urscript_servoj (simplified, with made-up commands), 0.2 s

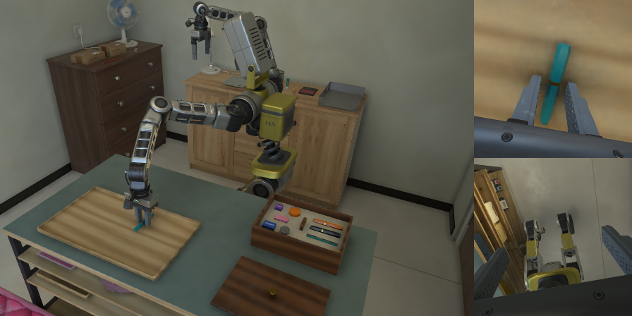R joints 156 15 -126 72 -29 103 -137, 390 -103 1246, 0 0 -100, 0 -100 0, 110. L joints 107 38 107 82 71 66 -26, 177 669 852, 0 0 -100, 100 -3 0, 29. Torso joints 358. Base. Camera -554 1466 1747, 36 -78 -51, -90 -44 4
right: servoj([2.7161, 0.2631, -2.1943, 1.2519, -0.5078, 1.8025, -2.3921])
right: rq_move(0)
left: servoj([1.8759, 0.6552, 1.8611, 1.4361, 1.2393, 1.1453, -0.4468])
left: rq_move(188)
set_torso([0.358])
set_base([0.000, 0.000, 0.0000])

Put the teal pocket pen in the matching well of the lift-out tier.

left: rq_move(255)
